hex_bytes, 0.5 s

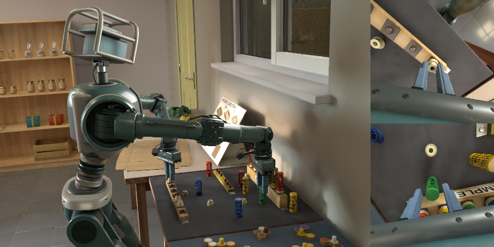R 263 609 1466, -1 100 0, -18 0 98, 42. L -95 624 1672, -1 100 0, -64 0 77, 17. Base. Camera 670, -1 23 97, 100 5 0

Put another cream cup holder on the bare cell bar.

7FF801800816812800CA4800800800800800800B48800800800
